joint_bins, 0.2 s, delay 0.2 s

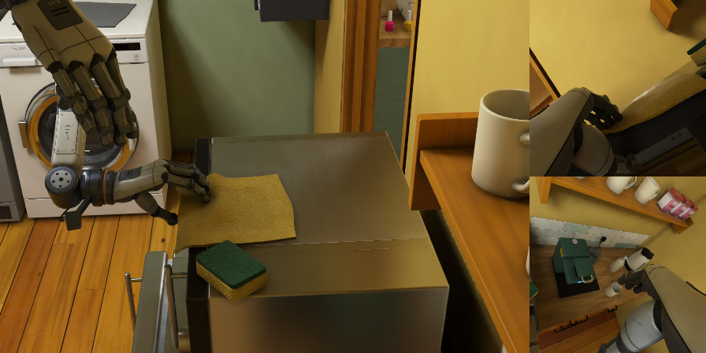R joints 110 13 -83 100 -106 96 -95, 435 42 327, 0 0 -100, 100 0 0, 96, tips 15 -12 123, 21 106 124, 4 106 125, -13 107 122, -28 104 102. L joints -30 35 -37 104 -82 -89 121, 272 316 -11, 56 54 -63, -45 -44 -78, 48, tips 15 -15 124, 21 -78 125, 4 -78 125, -12 -79 122, -28 -81 109. Torso joints 927. Camera 1088 -380 700, -58 63 -52, 74 67 -2

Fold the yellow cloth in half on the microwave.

128 128 128 129 128 128 128 255 128 128 128 128 128 128 128 128 128 128 128 128 128 128 128 126 130 129 137 128 127 121 125 128 128 128 128 127 128 128 127 128 128 128 128 128 128 128 128
